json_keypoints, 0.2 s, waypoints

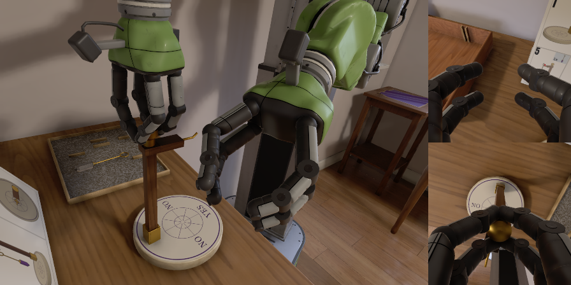R 641 20 246, 0 0 -100, -3 -100 0, 0, tips 19 -5 146, 18 4 146, -18 5 145, -18 -4 145. L 701 199 262, 84 0 -54, 0 -100 0, 36, tips 18 26 146, 18 -26 147, -18 -26 147, -18 26 147. Camera 882 277 430, -74 -45 -49, -56 82 10
{"right": {"points": [641.4, 19.8, 365.9, 641.7, 30.2, 245.9, 641.0, 10.2, 245.8], "thumb": [19.1, -5.1, 145.6], "index": [18.4, 4.3, 146.1], "middle": [-18.4, 5.3, 145.4], "ring": [-18.4, -4.2, 145.0]}, "left": {"points": [600.0, 199.1, 326.7, 701.1, 170.6, 262.1, 701.2, 227.1, 262.1], "thumb": [18.4, 26.4, 146.5], "index": [18.4, -26.1, 146.6], "middle": [-18.4, -26.0, 146.6], "ring": [-18.4, 26.2, 146.8]}}

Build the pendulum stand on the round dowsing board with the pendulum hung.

{"right": {"points": [640.6, 20.1, 366.0, 641.9, 30.3, 246.0, 640.5, 10.4, 246.0], "thumb": [18.5, -11.1, 144.6], "index": [18.4, 7.9, 143.6], "middle": [-18.4, 8.4, 143.9], "ring": [-18.4, -8.2, 143.5]}, "left": {"points": [600.0, 198.9, 326.7, 701.0, 170.6, 262.1, 701.1, 226.9, 262.1], "thumb": [18.4, 27.0, 146.6], "index": [18.4, -26.0, 146.6], "middle": [-18.4, -25.8, 146.6], "ring": [-18.4, 26.3, 146.8]}}
